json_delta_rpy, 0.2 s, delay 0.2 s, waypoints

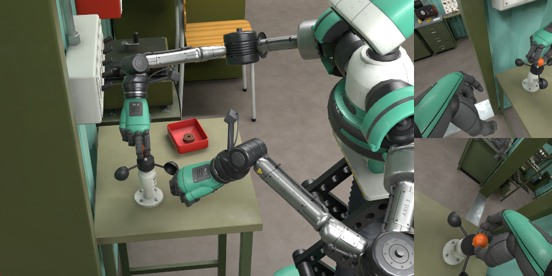R 587 -109 175, 0 0 -100, 9 100 0, 21, tips 15 30 124, 24 67 125, 6 67 125, -10 43 56, -22 42 51. L 487 145 248, -2 -41 -91, -100 2 1, 44, tips 15 -6 124, 15 -87 126, 6 -44 74, -10 -40 66, -21 -40 59. Base. Camera 588 1137 1176, -10 -78 -62, -99 14 0

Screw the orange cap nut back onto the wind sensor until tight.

{"right": {"position": {"x": -0.6, "y": -0.7, "z": -4.0}, "rotation": {"roll": 0.0, "pitch": 0.0, "yaw": -0.4}, "grip": 0.06, "thumb": {"thumb_x": 2.0, "thumb_y": 22.4, "thumb_z": -8.0}, "index": {"index_x": -1.8, "index_y": -11.5, "index_z": -3.0}, "middle": {"middle_x": 0.0, "middle_y": -11.5, "middle_z": -4.0}, "ring": {"ring_x": -0.5, "ring_y": -0.4, "ring_z": 0.1}, "little": {"little_x": 0.3, "little_y": 0.0, "little_z": 0.0}}, "left": {"position": {"x": 0.3, "y": -0.4, "z": -0.2}, "rotation": {"roll": 0.0, "pitch": -0.1, "yaw": 0.1}, "grip": 0.47, "thumb": {"thumb_x": 0.0, "thumb_y": -0.1, "thumb_z": 0.0}, "index": {"index_x": 0.1, "index_y": -0.7, "index_z": 0.0}, "middle": {"middle_x": 0.0, "middle_y": 0.0, "middle_z": 0.1}, "ring": {"ring_x": 0.0, "ring_y": 0.0, "ring_z": -1.0}, "little": {"little_x": 0.2, "little_y": 0.0, "little_z": 0.1}}, "base": {"forward": -0.1, "left": -0.1, "turn_left": 0.0}}
